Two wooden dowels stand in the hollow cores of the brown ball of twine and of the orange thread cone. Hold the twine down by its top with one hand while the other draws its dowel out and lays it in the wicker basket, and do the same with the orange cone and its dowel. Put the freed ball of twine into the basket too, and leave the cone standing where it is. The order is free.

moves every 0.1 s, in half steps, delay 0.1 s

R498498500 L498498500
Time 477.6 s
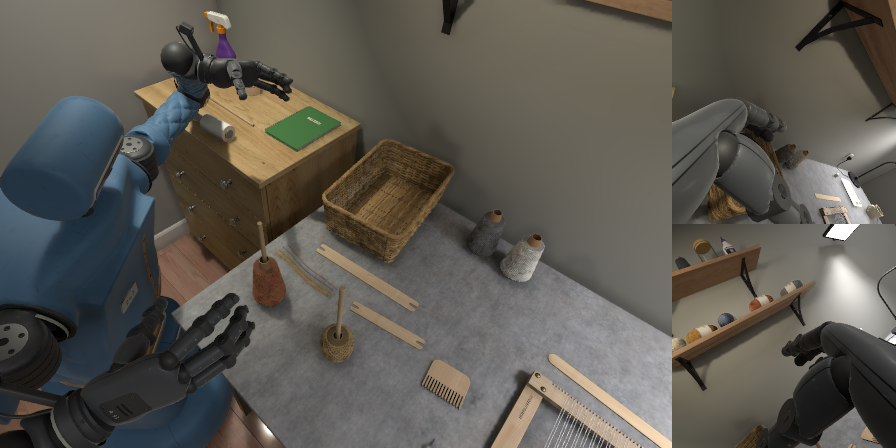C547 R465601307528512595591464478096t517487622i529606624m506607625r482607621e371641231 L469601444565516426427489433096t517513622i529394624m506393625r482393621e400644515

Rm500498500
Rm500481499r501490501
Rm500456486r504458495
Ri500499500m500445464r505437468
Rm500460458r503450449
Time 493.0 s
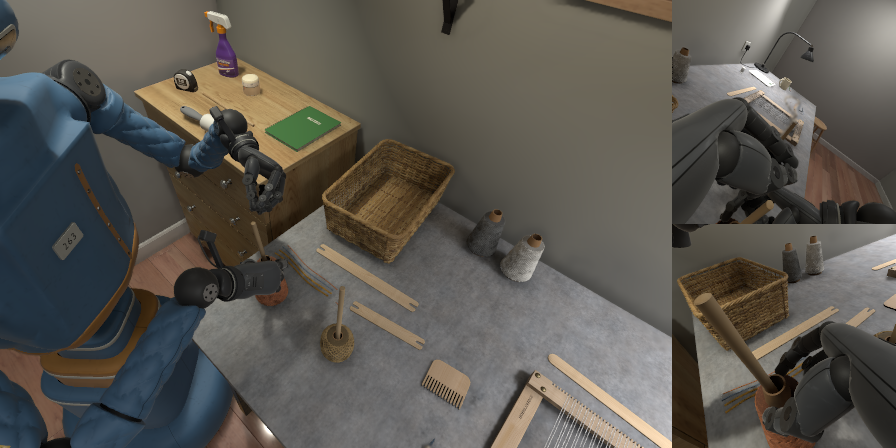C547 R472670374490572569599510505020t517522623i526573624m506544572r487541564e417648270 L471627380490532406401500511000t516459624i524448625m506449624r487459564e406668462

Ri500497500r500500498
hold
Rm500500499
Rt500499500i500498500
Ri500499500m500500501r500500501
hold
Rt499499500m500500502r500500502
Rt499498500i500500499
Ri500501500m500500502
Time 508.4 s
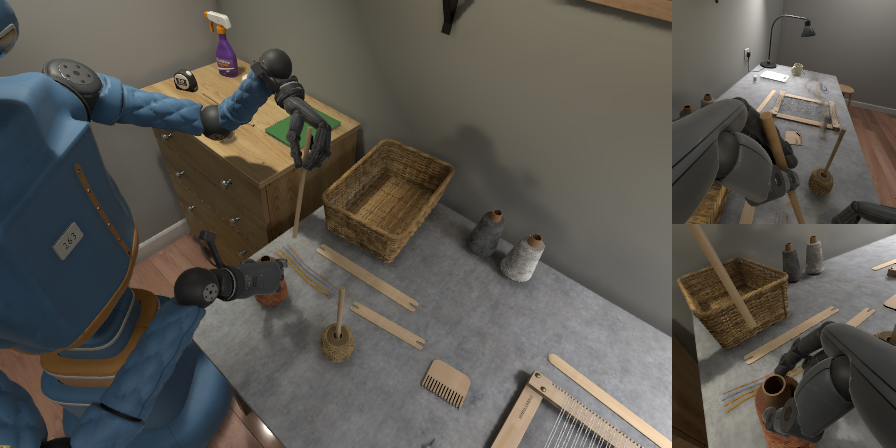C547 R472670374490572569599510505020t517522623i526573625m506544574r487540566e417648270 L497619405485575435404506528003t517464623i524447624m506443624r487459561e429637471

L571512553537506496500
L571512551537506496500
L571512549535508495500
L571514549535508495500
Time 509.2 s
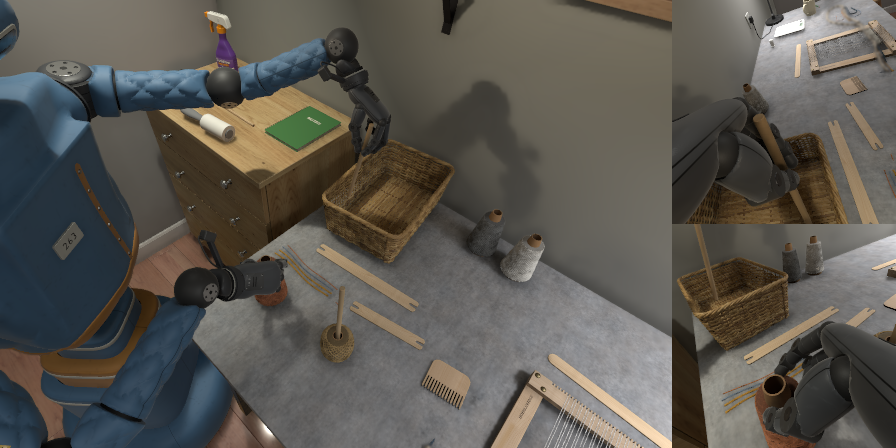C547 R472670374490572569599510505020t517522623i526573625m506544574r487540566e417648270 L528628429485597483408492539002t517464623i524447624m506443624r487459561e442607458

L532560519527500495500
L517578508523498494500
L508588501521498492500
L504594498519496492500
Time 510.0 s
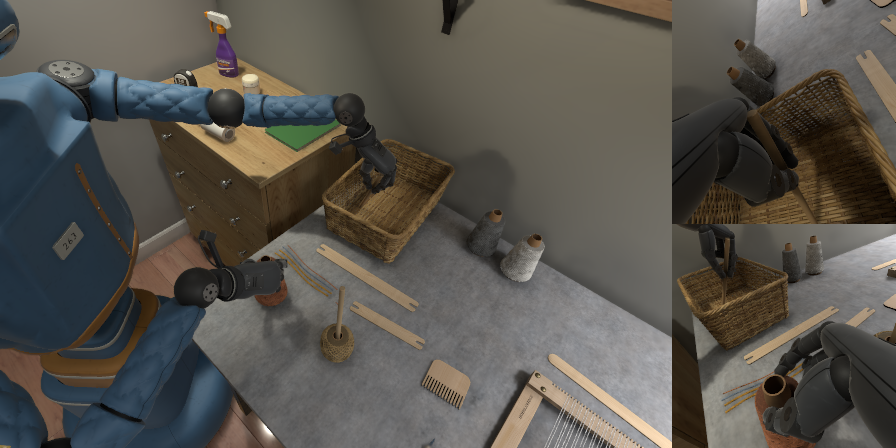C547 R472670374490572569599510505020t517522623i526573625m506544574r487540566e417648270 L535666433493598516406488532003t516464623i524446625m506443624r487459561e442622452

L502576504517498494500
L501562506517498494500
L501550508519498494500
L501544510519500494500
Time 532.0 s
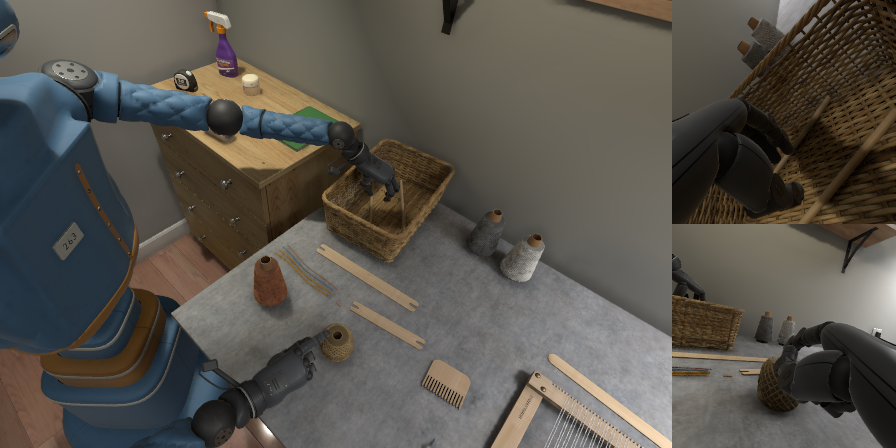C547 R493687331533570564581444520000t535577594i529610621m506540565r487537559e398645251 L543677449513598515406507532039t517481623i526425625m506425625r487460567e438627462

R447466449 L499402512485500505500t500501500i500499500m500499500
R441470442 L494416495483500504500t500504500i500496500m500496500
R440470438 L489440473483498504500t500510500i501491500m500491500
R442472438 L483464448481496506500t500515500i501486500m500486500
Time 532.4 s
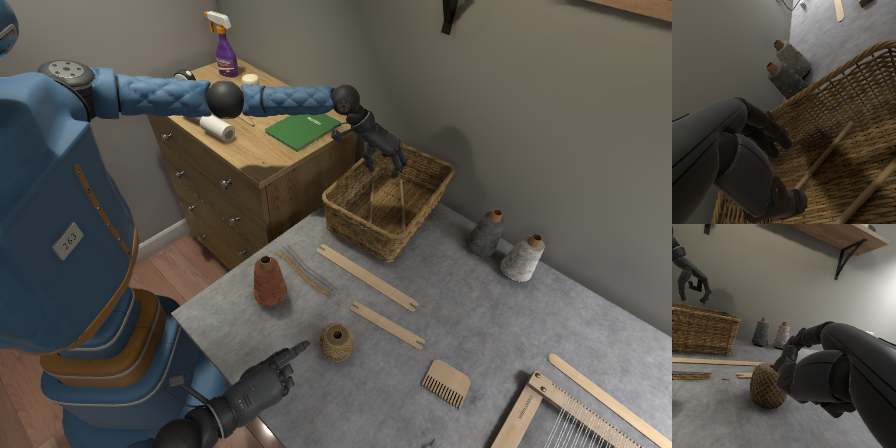C547 R480679317533570564581444520000t535577594i529610621m506540565r487537559e385635240 L542657448509600502405508531056t517489623i527417625m506417625r487460567e439619464

R443474442 L475484427479494506500t500517500i502484500m500484500
R453478451 L470496415479492506500t500516499i501485500m500484500
R463482464 L469500410480492504500
R478488482 L469504406480494504500
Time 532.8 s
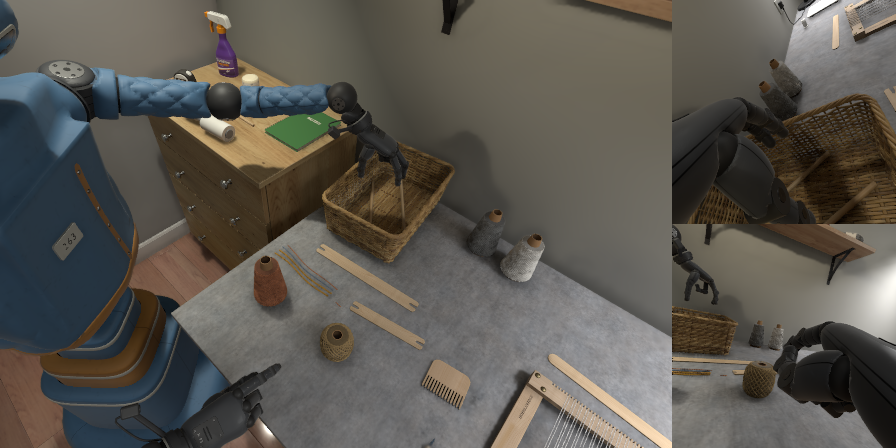C547 R471675307533570564581444520000t535577594i529610621m506540565r487537559e376623234 L537655432506599489404508525092t516507623i529398625m506399625r487460567e438624464

L469506408479494506500
L469504408479492506500i500499500e500522480
L469504406479492506500e500522478
L469510408479494506500e499526474
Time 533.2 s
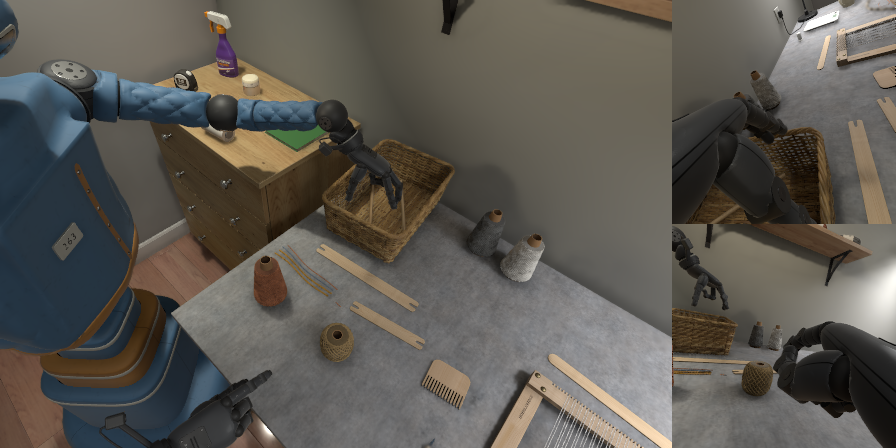C547 R469674305533570564581444520000t535577594i529610621m506540565r487537559e376622234 L531656411503597474402508518096t516510623i529397625m506396625r487460567e437630461

L471518411480494504500e497530470
L470524413480492504500
L470528413479492506500
L470532413479494506500
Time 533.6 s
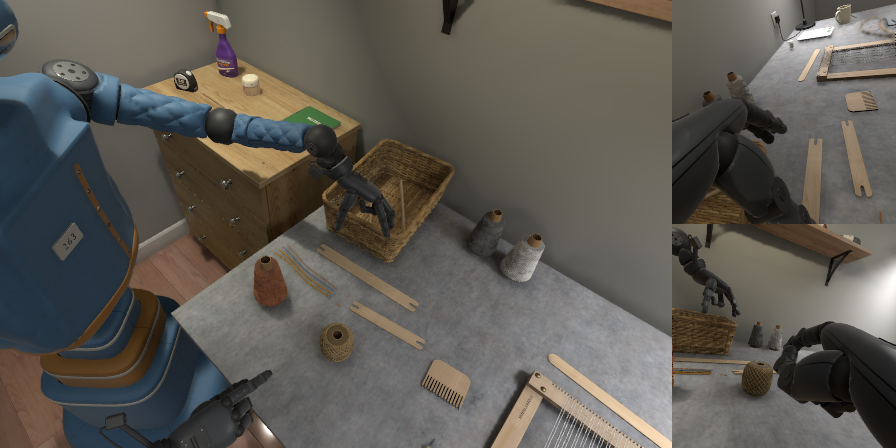C547 R469674305533570564581444520000t535577594i529610621m506540565r487537559e376622234 L525661390501591460401506511096t516510623i529396624m506396625r487460567e436637454

L470534413480494504500
L470532415480492504500
L470532415481492504500
L470532417481494504500
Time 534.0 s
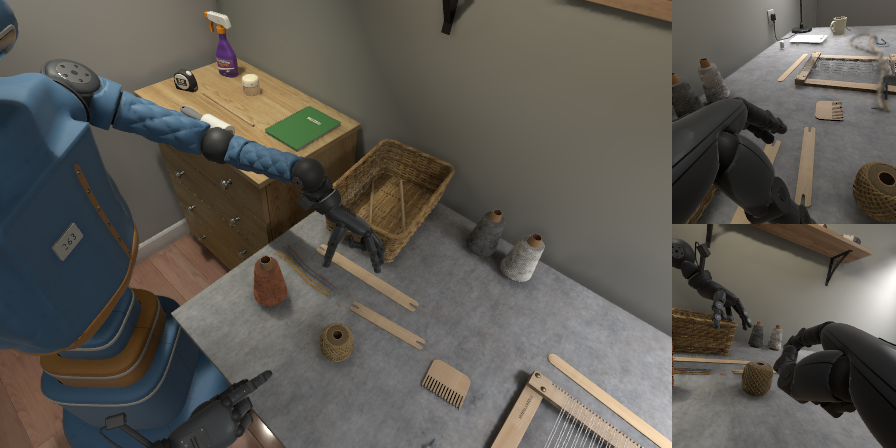C547 R469674305532570564581444520000t535577594i529610621m506540565r487537559e376622234 L519669370500584446400503505096t516510623i529396624m506396625r487460567e433646444

L472530421481494504500
L476524433483494504500
L483518450488496503500e493510467
L490508475
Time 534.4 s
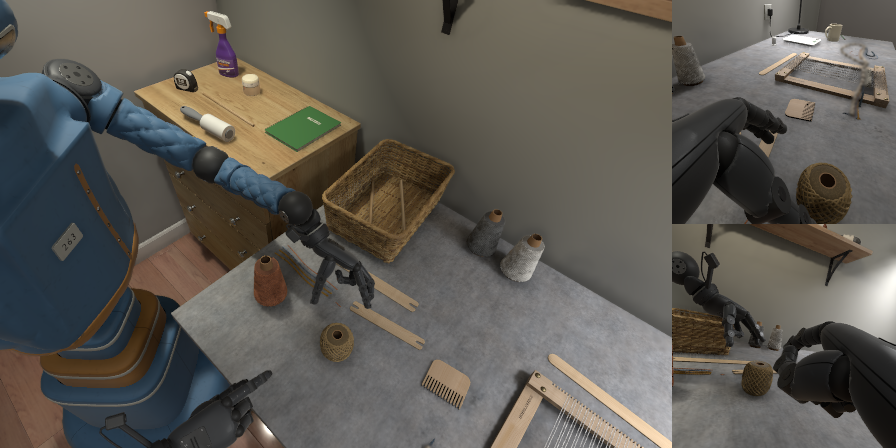C547 R469674305532570564581444520000t535577594i529610621m506540565r487537559e376622234 L513675352500576436400500501096t516510623i529396624m506396625r487460567e430651435

hold
L496498502
hold
hold
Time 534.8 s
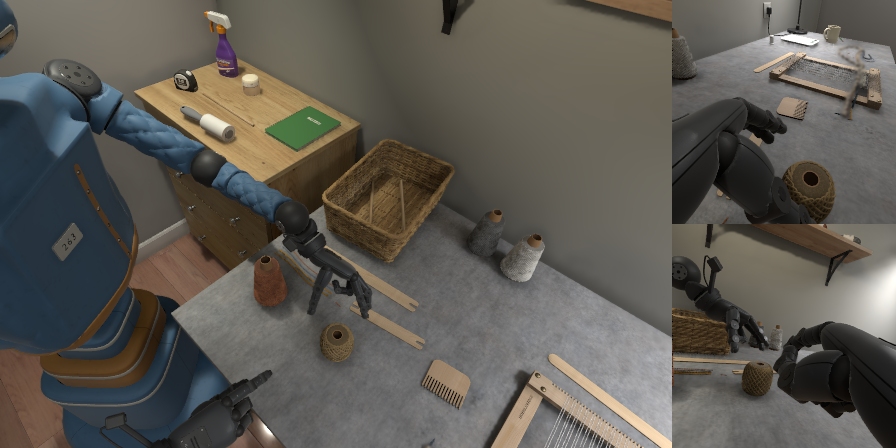C547 R469674305532570564581444520000t535577594i529610621m506540565r487537559e376622234 L512676350500576435400500500096t516510623i529396624m506396625r487460567e430651434

L498500500
L498504498
L497512494
L497520490
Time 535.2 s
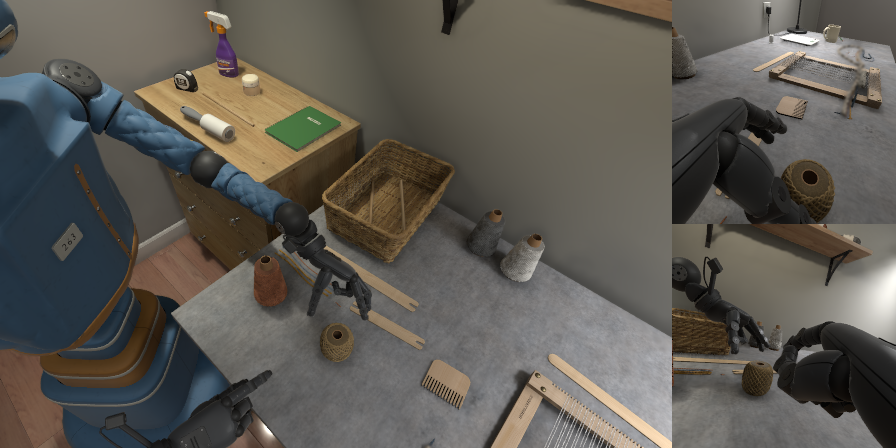C547 R469674305532570564581444520000t535577594i529610621m506540565r487537559e376622234 L512678349500576435400500500096t516510623i529396624m506396625r487460567e429651433

L497528486
L498530484
L497532486
L497532486t500495501i500504501m500502500e502494482
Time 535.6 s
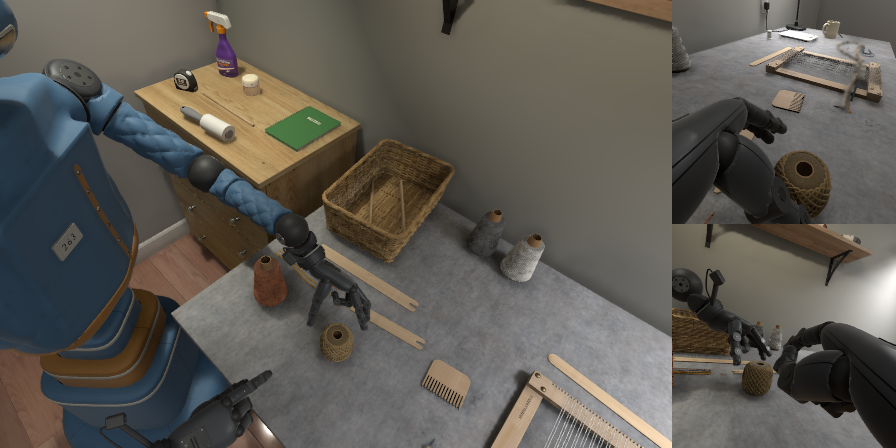C547 R469674305532570564581444520000t535577594i529610621m506540565r487537559e376622234 L512685345500576435400500500096t516510623i529396624m506396625r487460567e428652429

L497532486i499506501m500505500e507488487
L497528486e508486485
L497524488t500497501i500499500m500500499e506488484
L497516492t500493501i500501500m500501500r500500499e505490486
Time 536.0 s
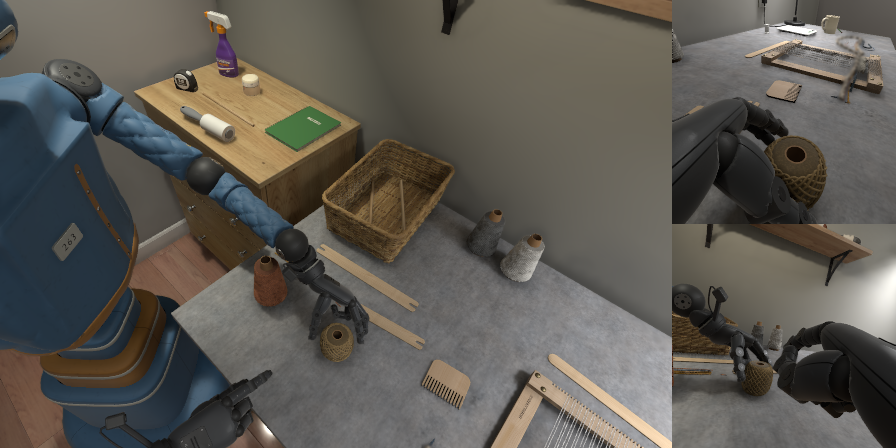C547 R469674305532570564581444520000t535577594i529610621m506540565r487537559e376622234 L512692342500576435400500501088t517505623i528402625m506401625r487460567e430650426

L498508498500498500500t500499500i500499499r500499500e503494490
Lt500496501i500502500m500504501r500500499
Lt500503499i500500499m500501500r500500501
Lt500500499i500502500m500502500
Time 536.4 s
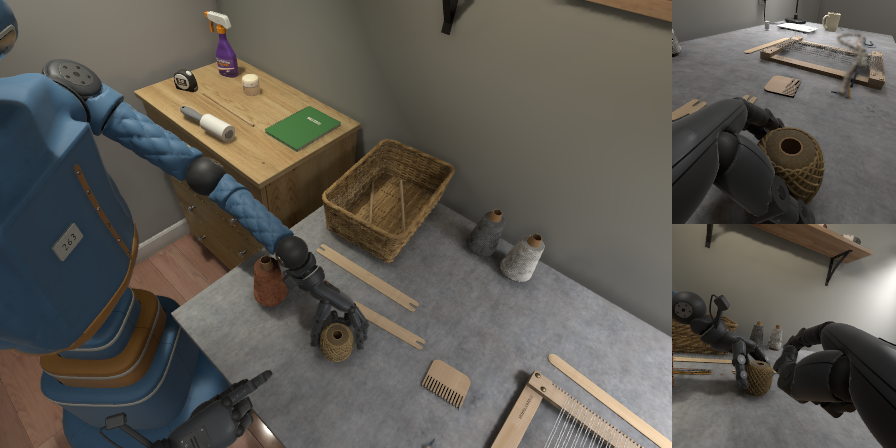C547 R469674305532570564581444520000t535577594i529610621m506540565r487537559e376622234 L513694341500576435400500500083t517501624i528402625m506402625r487459566e430649425

Lt500499499i500504500m500504500
Lt500496500i500505500m500505500
Lt500495500m500505500
Lt500495500i500504500m500505500
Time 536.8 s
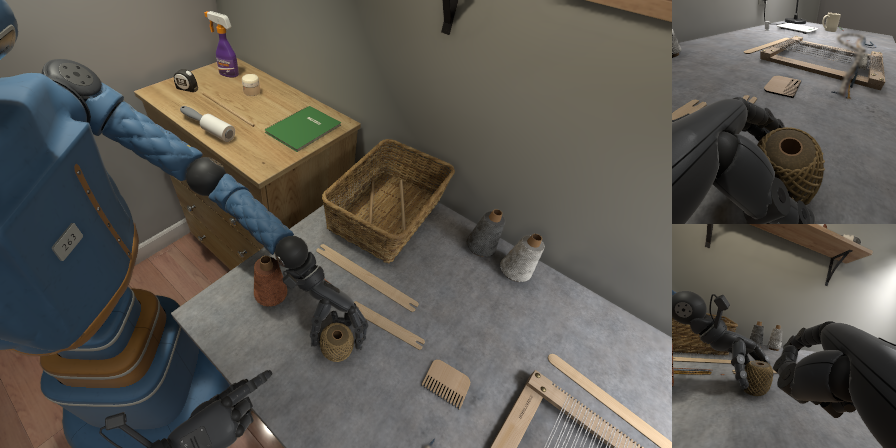C547 R469674305532570564581444520000t535577594i529610621m506540565r487537559e376622234 L513694341500576435400500500076t517500624i528407625m506407625r487460567e430649425

Lt500495500i500505500m500505500
Lt500495500m500505500
Lt501500500i500505500m500500499
Lt500496500i500501500m500501499r500500499
Lt500492500i500502500m500503499r500500497
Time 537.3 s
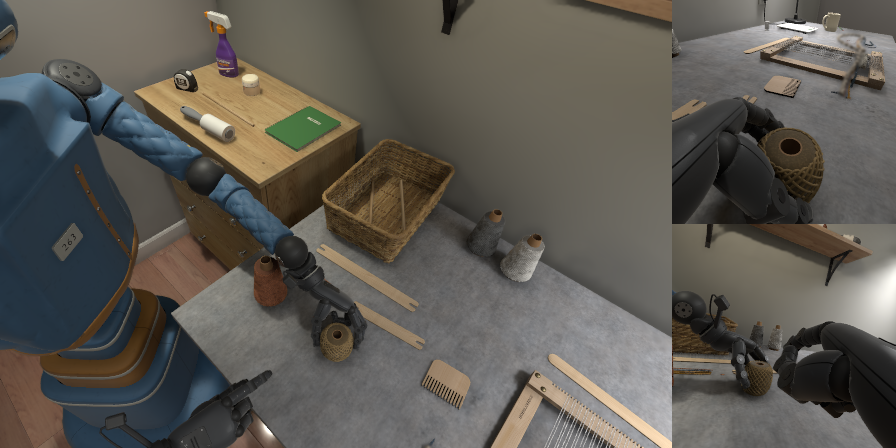C547 R469674305532570564581444520000t535577594i529610621m506540565r487537559e376622234 L513694341500576435400500500068t517496623i527412625m506411624r487460567e430650425

Lt500487500i500503500m500505500
Lt501489500i500504500r500500497
L498494502t501489500i500506500m500507500r500500497
L498486502i500507500r500500497
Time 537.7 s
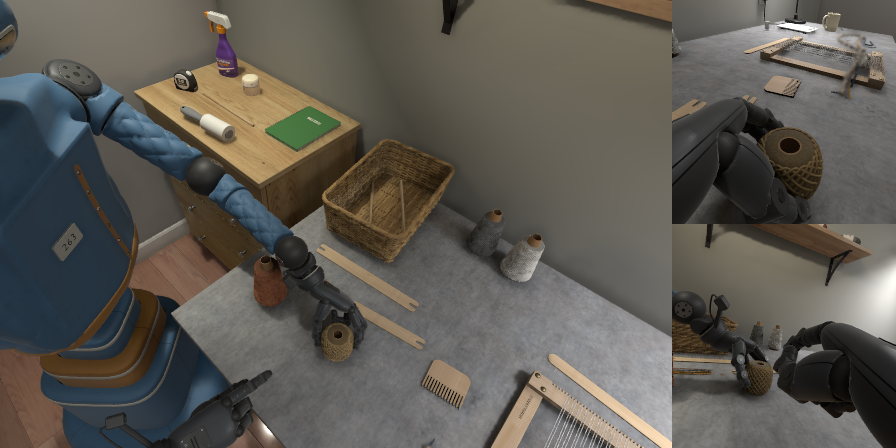C547 R469674305532570564581444520000t535577594i529610621m506540565r487537559e376622234 L513693341500576435400500500064t517493623i527412625m506412624r487460562e430649425

L498474502t501489500r500500497e509486509
L498454502r500500497e516478518
L498436504e518476520
L496422502r500499497
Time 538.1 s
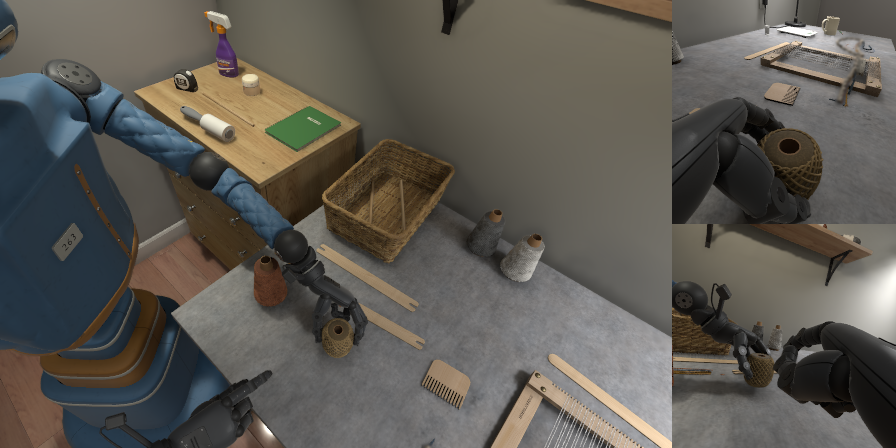C547 R469674305532570564581444520000t535577594i529610621m506540565r487537559e376622234 L513683341500576435400500499061t517491624i527414625m506413624r487459559e433646429

L498418502
L498426502
L498444502t500490499i500506500m500507499r500499499
L498468502
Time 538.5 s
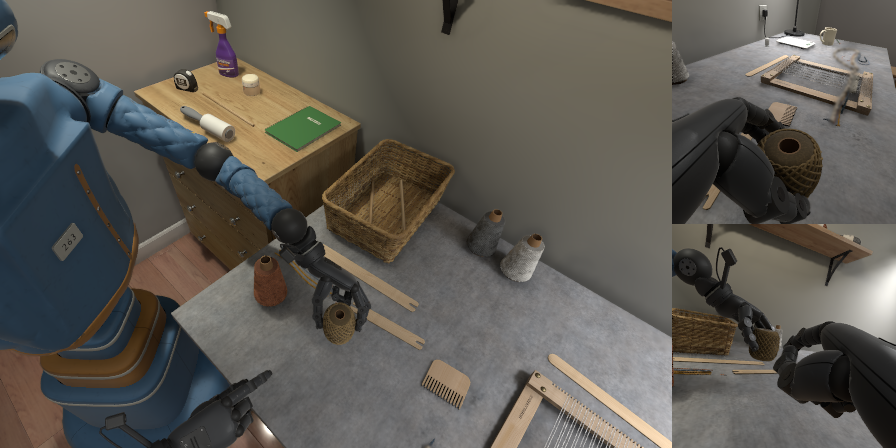C547 R469674305532570564581444520000t535577594i529610621m506540565r487537559e376622234 L512670341500576435400500500059t517490624i527414625m506414624r487458557e435642432

hold
hold
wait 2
Lt501489500i500506500m500507500r500499500
L500498504
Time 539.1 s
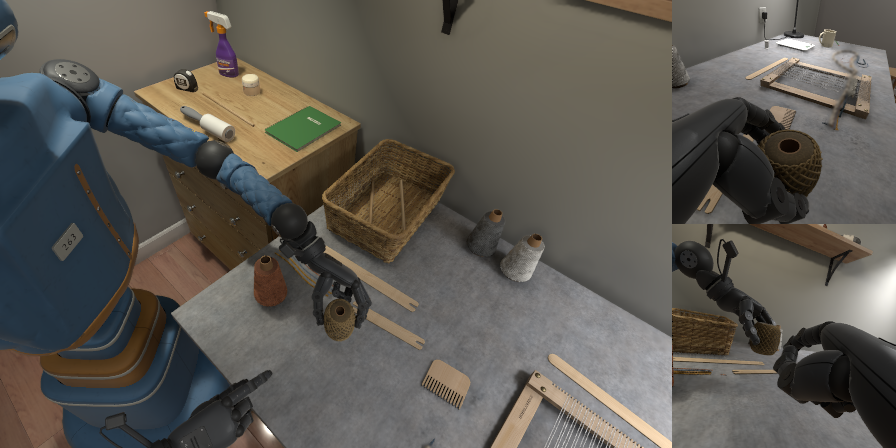C547 R469674305532570564581444520000t535577594i529610621m506540565r487537559e376622234 L513669341500576435400500500056t516489623i527416625m506416624r486457557e436641432

hold
hold
hold
L503492512500496500500
L506488525500492500500
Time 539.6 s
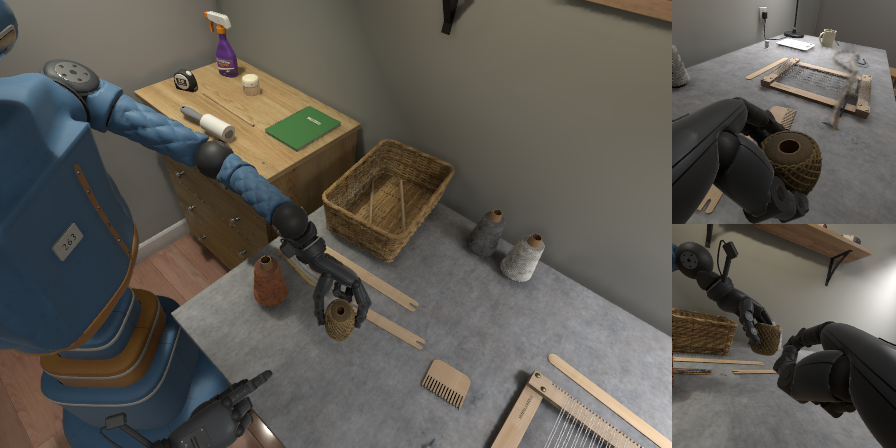C547 R469674305532570564581444520000t535577594i529610621m506540565r487537559e376622234 L513668342501576435400500498054t517488624i527418625m506418625r486457557e436641432

L512482545500486500500
L520478564500480500500
L526472581500476500500t501489499i500506500m500506499e502494542
L527468589500472500500e501492546
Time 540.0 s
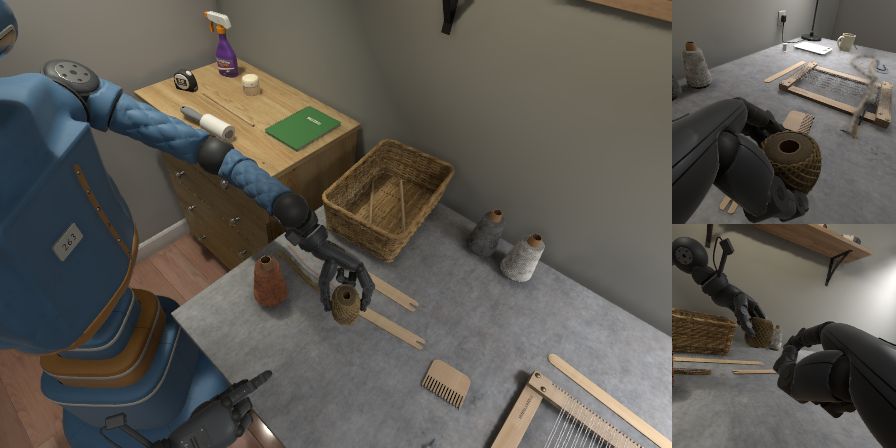C547 R469674305532570564581444520000t535577594i529610621m506540565r487537559e376622234 L518664355510576436401500484052t517487624i527418625m506418625r486457557e436642440

L529466593500470500500e500492542
L531468594500470500500e500492536
L531466594500470500500e501490532
L531466594500470500500e501488528
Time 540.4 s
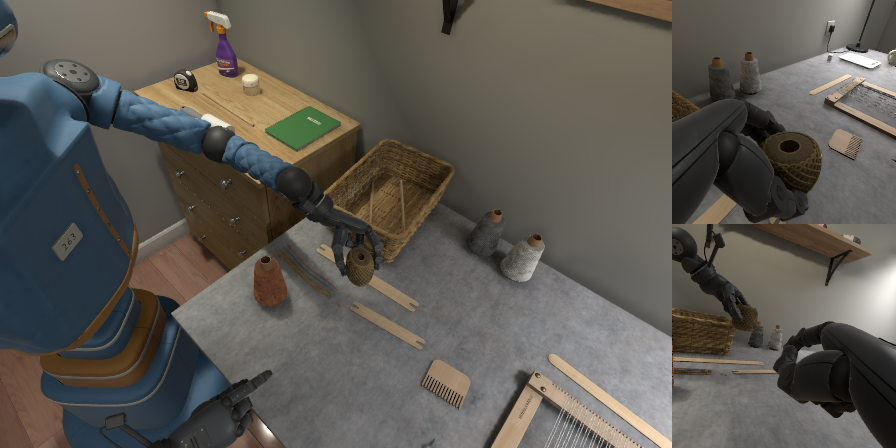C547 R469674305532570564581444520000t535577594i529610621m506540565r487537559e376622234 L525659373523576439407500464051t517486624i527419625m506419625r486457557e435640449

L531470594500470500500e501486526
L531476594500468500500e502486522
L531484594502468500500e502488520
L531488594502468500500e502490516
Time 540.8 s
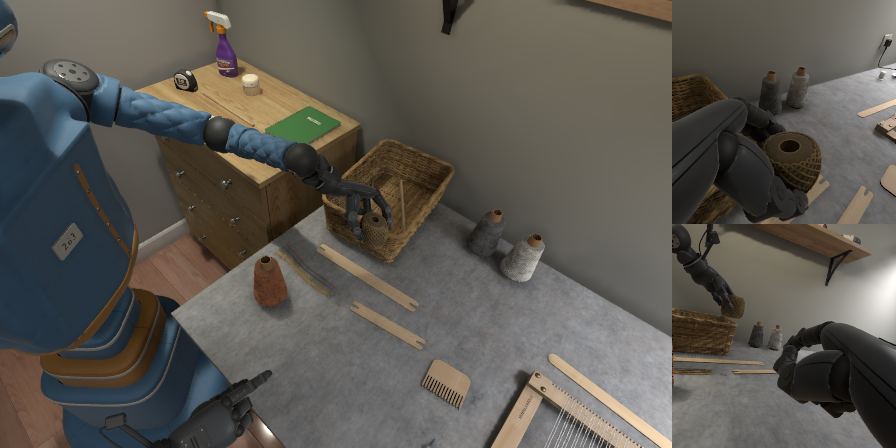C547 R469674305532570564581444520000t535577594i529610621m506540565r487537559e376622234 L534653397538576448419500441051t517486624i527419625m506419625r486457557e435637455

L533494596500468500500e501490514
L531496596500468500500e501488510
L531498597500468500500e503486506
L533498596500468500500
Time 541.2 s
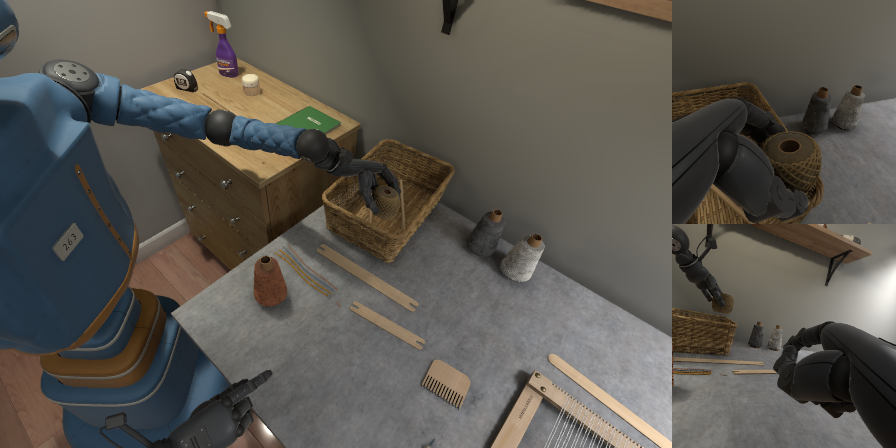C547 R469674305533570564581444520000t535577594i529610621m506540565r487537559e376622234 L542652418550576458436499423051t517486624i527419625m506419625r486457557e436635458

L533498594502468498500
L530502587502470498500
L523518573500476500500
L517536556500482500500
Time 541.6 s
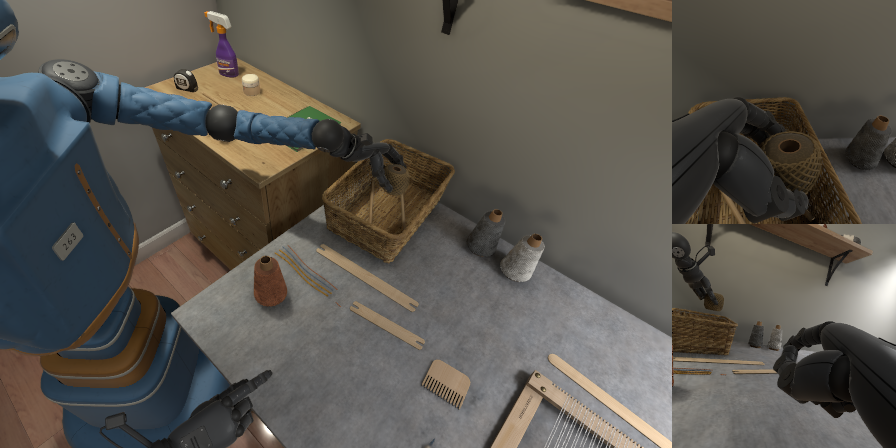C547 R469674305532570564581444520000t535577594i529610621m506540565r487537559e376622234 L549654436557576470453500412050t517486624i527419625m506419625r486457557e437632457

L511558535500488500500
L502576516500494498500
L498588504
L496590502e499518474
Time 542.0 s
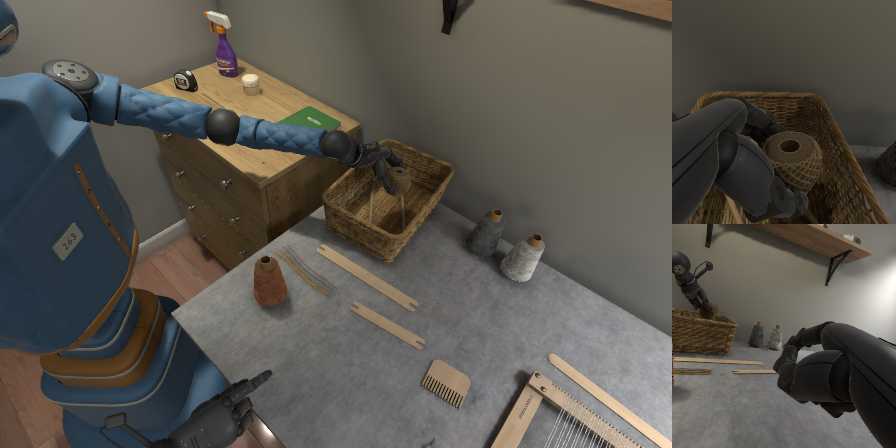C547 R469674305532570564581444520000t535577594i529610621m506540565r487537559e376622234 L551671443559576474460500408050t517486624i527419625m506419625r486457557e436636453

L496580500500500500500
L498566502t500491499i501504500m500506499
L496550500
L496534502
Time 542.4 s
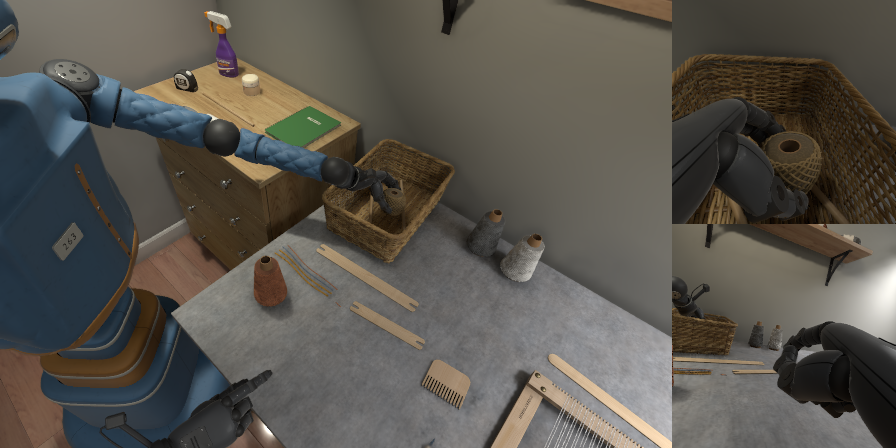C547 R469674305532570564581444520000t535577594i529610621m506540565r487537559e376622234 L552686442559576474460500408050t516486624i527419625m506419625r486457557e437638447

L496522502
L496512502t500493499i501503499m500504499
Lt500498500i500501500m500501500
Lt500501500i500499500m500499500
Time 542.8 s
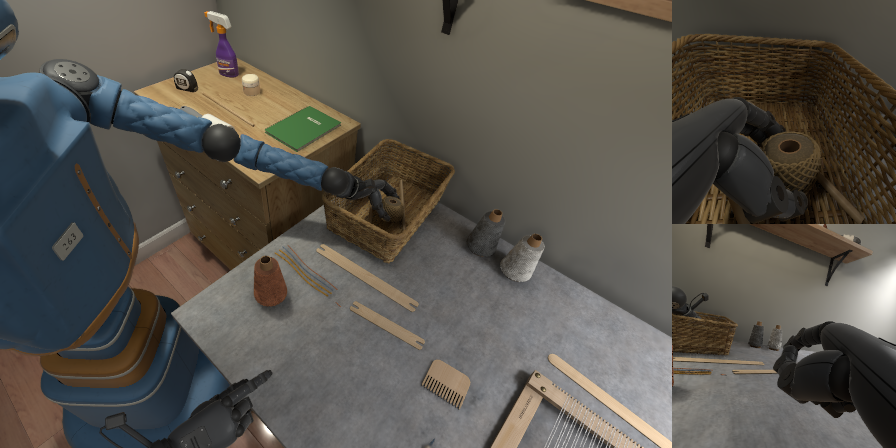C547 R469674305532570564581444520000t535577594i529610621m506540565r487537559e376622234 L552691442559576474460500408051t516487623i527419625m506419625r486457557e437638444

L494496501t500501500i500498500m500499500
Lt500502500i500498500m500498500
Lt500502500i500497500m500498500
Lt501506500i500495500m500494500r500501501
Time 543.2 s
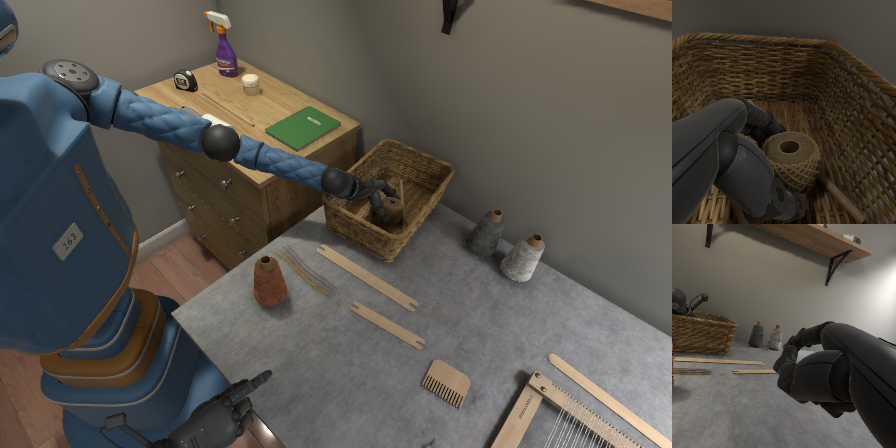C547 R469674305532570564581444520000t535577594i529610621m506540565r487537559e376622234 L551692442559576474460500408055t516489624i527417625m506417625r486457557e437638444

Lt501510500i501490500m500490500r500501505
L496496502t501514500i501486500m500486500r500501505
Lt500513500i501490500m500489500r500501505
Lt500508500i501494500r500501505
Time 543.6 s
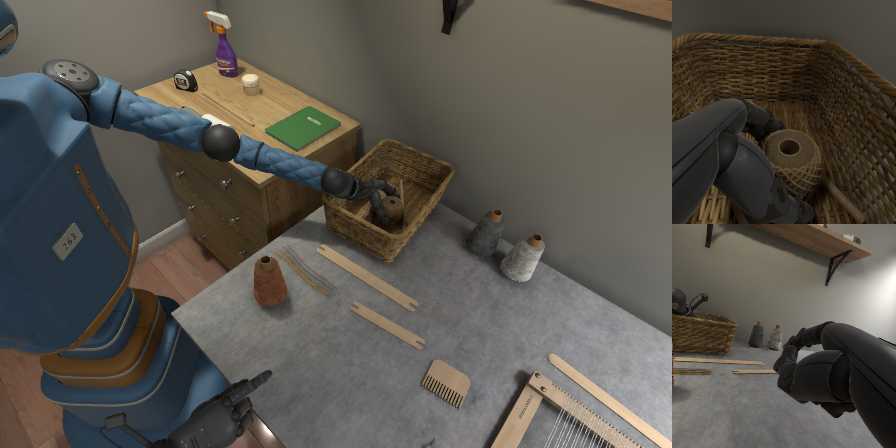C547 R469674305532570564581444520000t535577594i529610621m506540565r487537559e376622234 L552691442559576474460500408081t517501624i528404625m506404625r487458561e437638444

Lr500501504
Lr500501503
hold
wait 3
L494496501
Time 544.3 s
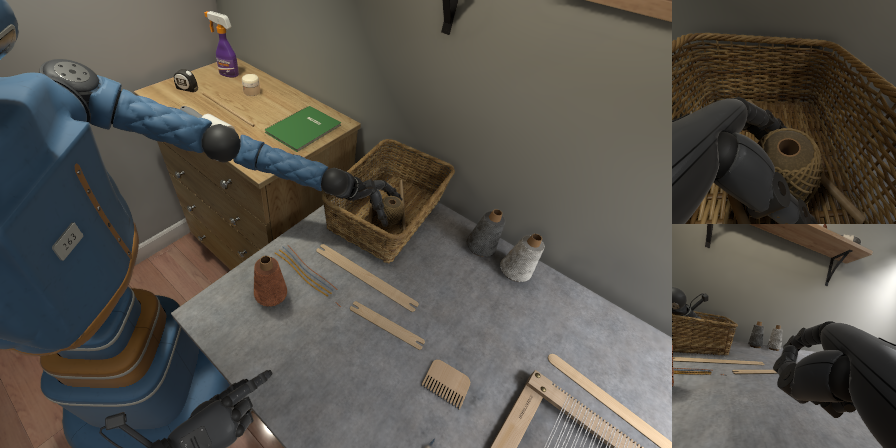C547 R469674305532570564581444520000t535577594i529610621m506540565r487537559e376622234 L552691442559576474460500408090t516507624i528400625m506400625r487460566e437638444

hold
hold
hold
L494490503
L489480505
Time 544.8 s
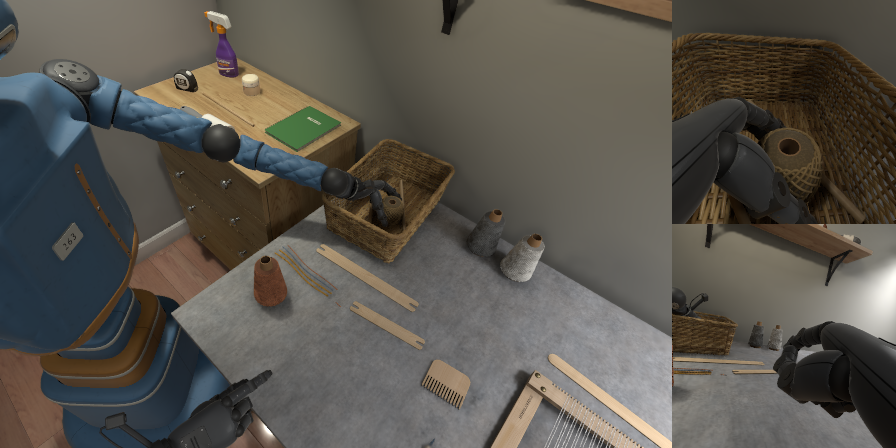C547 R469674305532570564581444520000t535577594i529610621m506540565r487537559e376622234 L551691442559576474460500408090t516507624i528400625m506400625r487460566e437639445

L483468506
L479456508
L477438510
L475424510e493494548
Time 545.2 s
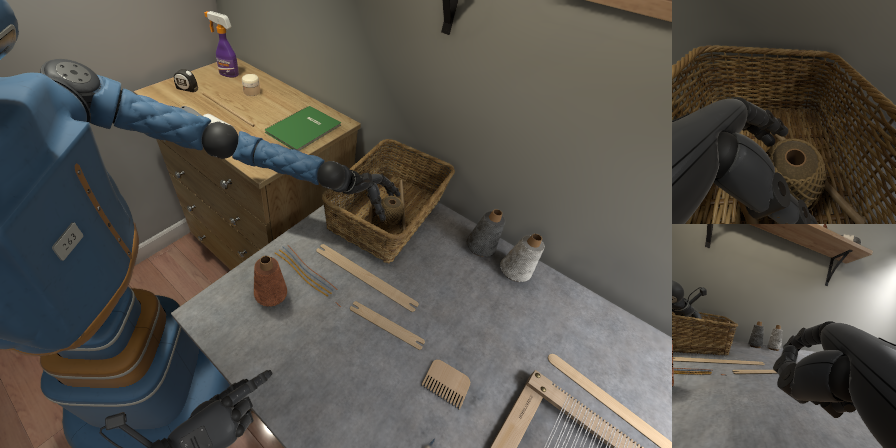C547 R469674305532570564581444520000t535577594i529610621m506540565r487537559e376622234 L548684444559576474460500408090t516507624i528400625m506400625r487460566e433642455

L477412510500500500500e496482544
L479404510e500476536
L479400508e503474530
L479402508e506472525
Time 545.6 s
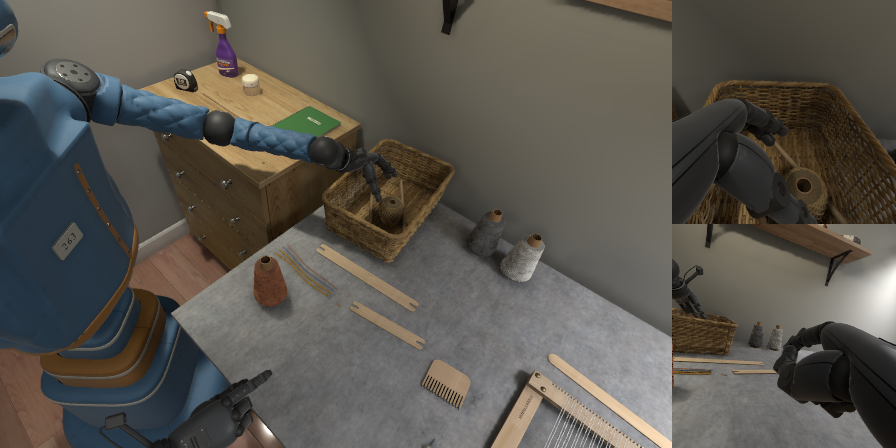C547 R469674305532570564581444520000t535577594i529610621m506540565r487537559e376622234 L543664446559576474460500408090t516507624i528400625m506400625r487460566e432637465

L483416508
L487436507
L491466505
L496488502
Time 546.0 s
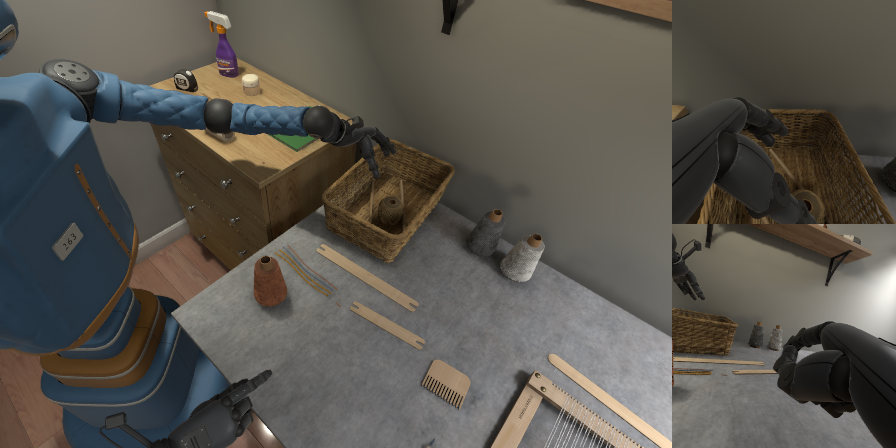C547 R469674305533570564581444520000t535577594i529610621m506540565r487537559e376622234 L540648447559576474460500408090t516507624i528400625m506400625r487460566e432633468

hold
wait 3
L500498500
hold
hold
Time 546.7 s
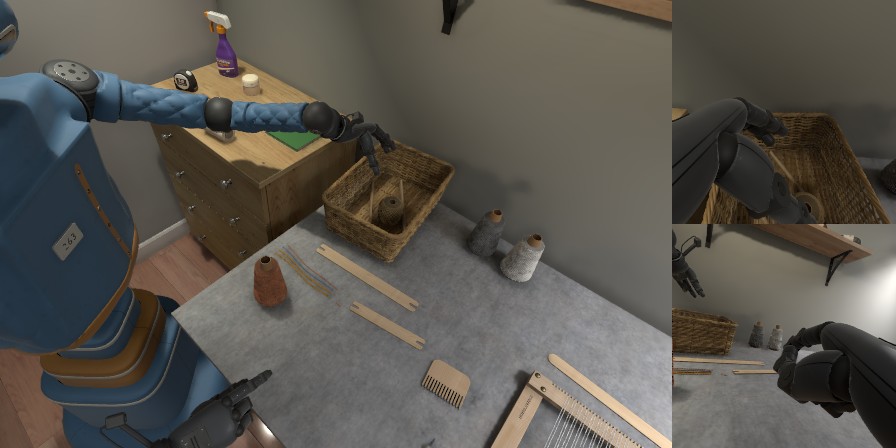C547 R469674305532570564581444520000t535577594i529610621m506540565r487537559e376622234 L541648447559576474460500408090t516507624i528400625m506400625r487460566e433633468

L498498500
hold
L498498502
hold
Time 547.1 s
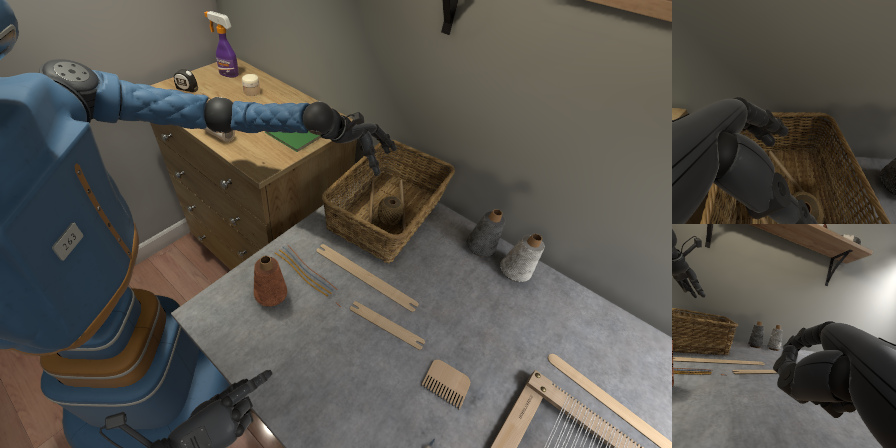C547 R469674305532570564581444520000t535577594i529610621m506540565r487537559e376622234 L541648447559576474460500408090t516507624i528400625m506400625r487460566e433633468

hold
hold
hold
hold
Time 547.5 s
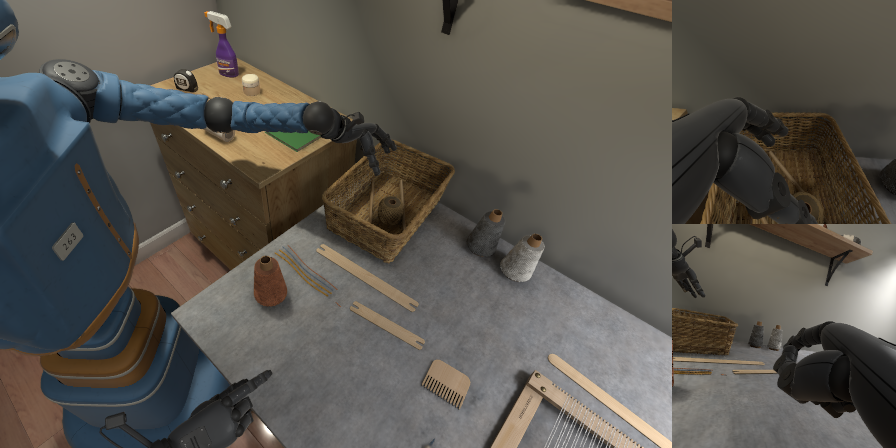C547 R469674305532570564581444520000t535577594i529610621m506540565r487537559e376622234 L541648447559576474460500408090t516507624i528400625m506400625r487460566e433633468

done
